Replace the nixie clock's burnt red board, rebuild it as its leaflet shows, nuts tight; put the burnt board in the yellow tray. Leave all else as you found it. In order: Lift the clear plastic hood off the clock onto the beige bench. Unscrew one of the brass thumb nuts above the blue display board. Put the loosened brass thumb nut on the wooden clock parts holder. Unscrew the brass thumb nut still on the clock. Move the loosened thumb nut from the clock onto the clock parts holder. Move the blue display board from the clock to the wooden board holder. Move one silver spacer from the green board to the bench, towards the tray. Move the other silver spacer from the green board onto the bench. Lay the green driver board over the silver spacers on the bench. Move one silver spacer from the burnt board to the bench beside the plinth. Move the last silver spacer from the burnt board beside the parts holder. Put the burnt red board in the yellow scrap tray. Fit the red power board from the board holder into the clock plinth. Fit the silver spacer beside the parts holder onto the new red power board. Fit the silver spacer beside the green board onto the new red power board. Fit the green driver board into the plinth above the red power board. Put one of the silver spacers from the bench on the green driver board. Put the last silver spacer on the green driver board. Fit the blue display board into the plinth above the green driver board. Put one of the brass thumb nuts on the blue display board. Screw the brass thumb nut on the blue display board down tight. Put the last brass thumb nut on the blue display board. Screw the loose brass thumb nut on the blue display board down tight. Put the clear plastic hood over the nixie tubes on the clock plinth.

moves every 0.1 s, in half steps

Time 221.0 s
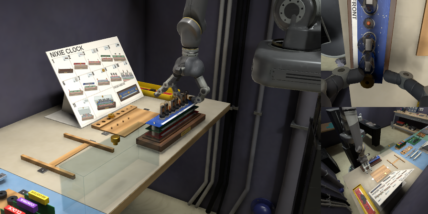C521 R530615560500600500415500553032t500470659i530621661m500525660r470624658e551451544

R513500477t500503498i500503497
R556500464t500504498
R546498487t500502499i500503497r500501499
R514498520t500500501i500503497
R506502533t500499501i500503497
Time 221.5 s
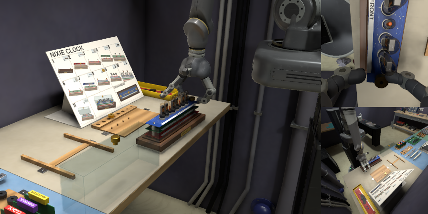C521 R536615559500600500415500553032t500473658i530618662m500528661r470624657e553449544

R519502532i500503497m500496499
R532500522i500503497
R528500515i500503497m500495499
R487500527m500493498
R447500540i500505496
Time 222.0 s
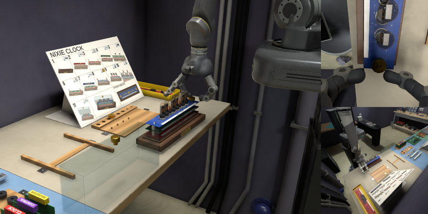C521 R539615565500600500416500554030t500472658i530615665m500525660r470624657e557450549

R458500517i500506495m500499499
R490500481i500505496m500501500
R494498461i500505496m500502501
R480500460i500505496
R466500476t500502499i500505496
